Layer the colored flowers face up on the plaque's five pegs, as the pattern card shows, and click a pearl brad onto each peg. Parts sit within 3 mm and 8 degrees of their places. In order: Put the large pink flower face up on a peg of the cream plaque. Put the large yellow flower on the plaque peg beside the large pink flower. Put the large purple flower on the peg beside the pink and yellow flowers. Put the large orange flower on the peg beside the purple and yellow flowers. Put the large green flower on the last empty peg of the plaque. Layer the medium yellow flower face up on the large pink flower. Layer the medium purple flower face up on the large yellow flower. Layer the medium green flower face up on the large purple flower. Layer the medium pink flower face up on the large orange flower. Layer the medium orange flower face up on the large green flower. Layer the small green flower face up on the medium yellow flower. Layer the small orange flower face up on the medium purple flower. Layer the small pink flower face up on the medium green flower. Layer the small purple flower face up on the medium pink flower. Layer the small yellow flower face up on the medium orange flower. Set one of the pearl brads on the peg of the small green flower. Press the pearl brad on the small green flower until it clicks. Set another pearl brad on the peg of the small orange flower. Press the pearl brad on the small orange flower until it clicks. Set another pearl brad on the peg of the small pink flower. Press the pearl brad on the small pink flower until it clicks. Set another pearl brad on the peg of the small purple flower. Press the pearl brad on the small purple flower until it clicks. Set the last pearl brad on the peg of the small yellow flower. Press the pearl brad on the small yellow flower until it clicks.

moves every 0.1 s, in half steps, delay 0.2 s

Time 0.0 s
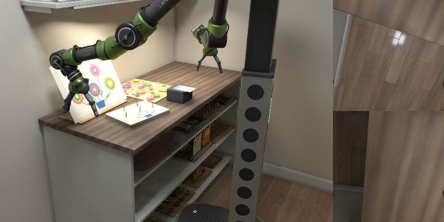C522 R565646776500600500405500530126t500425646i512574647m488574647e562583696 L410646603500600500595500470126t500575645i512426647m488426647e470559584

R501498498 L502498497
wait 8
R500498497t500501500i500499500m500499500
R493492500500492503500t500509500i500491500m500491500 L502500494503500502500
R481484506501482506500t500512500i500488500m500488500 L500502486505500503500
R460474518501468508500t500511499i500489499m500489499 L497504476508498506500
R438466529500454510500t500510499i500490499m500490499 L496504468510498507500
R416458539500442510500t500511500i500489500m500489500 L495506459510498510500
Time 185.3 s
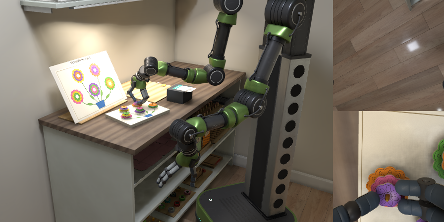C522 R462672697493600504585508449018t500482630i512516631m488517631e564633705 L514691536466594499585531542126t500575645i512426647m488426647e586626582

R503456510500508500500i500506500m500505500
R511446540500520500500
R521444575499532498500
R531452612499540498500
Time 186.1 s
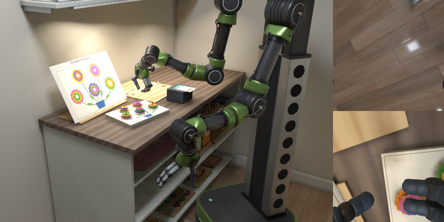C522 R467659719495600504568506427030t500476630i512523631m488523631e564633708 L514691536466594499585531542126t500575645i512426647m488426647e586626582

R554500655499534498500
R555508655499532498500
R555514653499532498500
R557522652499530498500
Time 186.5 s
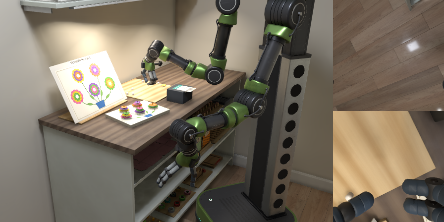C522 R476659745497600503552505415030t500476630i512523631m488523631e566633710 L514691536466594499585531542126t500575645i512426647m488426647e586626582

R558528650499528498500
R560534649500526500500
R559540644500524500500
R555546630500522500500
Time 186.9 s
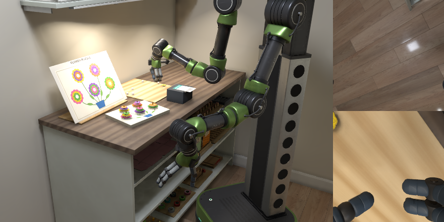C522 R485663770498600502537503407030t500476630i512523631m488523631e566633714 L514691536466594499585531542126t500575645i512426647m488426647e586626582

R549550611499520498500
R538548583499516498500
R526542555499512498500
R514526529500508500500
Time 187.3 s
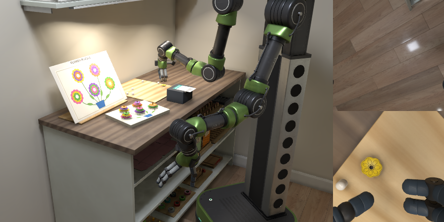C522 R493671790499600501526502403030t500476630i512523631m488523631e564633718 L514691537466594499585531542126t500575645i512426647m488426647e586626582

R508512512
hold
hold
hold
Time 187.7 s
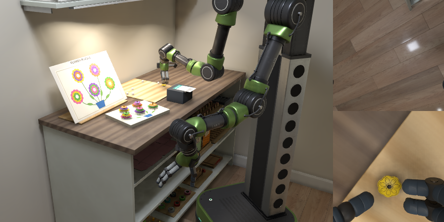C522 R495675793499600501522501403030t500476630i512523631m488523631e564632719 L514691537466594499585531542126t500575645i512426647m488426647e586626582

hold
hold
R501498498
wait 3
R502512499
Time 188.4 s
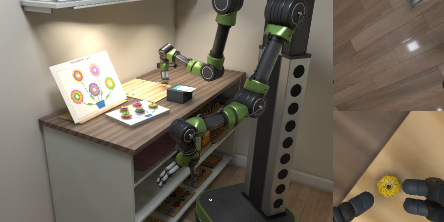C522 R495675793499600501522502403030t500476630i512523631m488523631e564632719 L514691537466594499585531542126t500575645i512426647m488426647e586626582

R502524499
R504528499
R504520499502500499500
R502510499
R502504499
